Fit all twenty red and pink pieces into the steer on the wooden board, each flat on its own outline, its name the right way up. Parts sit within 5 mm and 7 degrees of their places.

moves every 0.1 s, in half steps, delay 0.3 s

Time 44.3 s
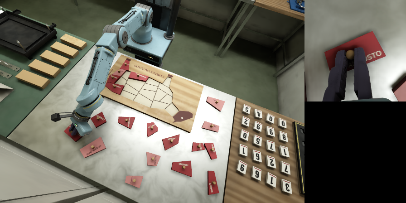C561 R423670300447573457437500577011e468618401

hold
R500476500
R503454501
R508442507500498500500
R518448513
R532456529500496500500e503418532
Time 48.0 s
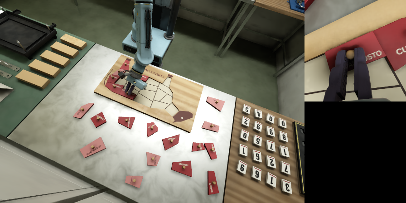C561 R481666353459573445420500560010e498564431

hold
hold
R500502500502500499510
hold
R500502500500500500500
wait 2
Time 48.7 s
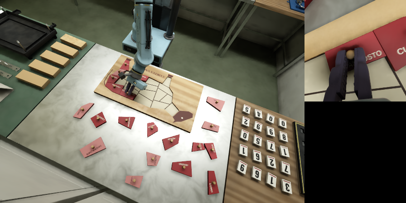C561 R481667353459573445420500560010e498565430

hold
R498476501
R496454500
R489448496
R479458490504502498506
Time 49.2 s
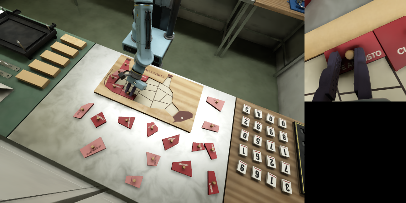C561 R481667353459573445420500560020e498565430

R461470484504504496500
R444482477506504495500
R420486466510508493500
R405486458511510490500
R400492456511510490500
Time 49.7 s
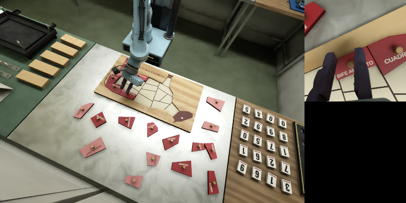C561 R474655351460575448421500561026e495560436

R398500457511508490500
R400512456511508490500
R403522459511508490500
R417530464509508491500
R430532472508506494500
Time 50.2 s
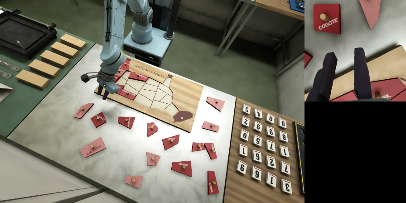C561 R448654340463584460427500568026e476568431

R454530480504504496500
R471528488
R488518495500500500500
hold
R500500500500500500500
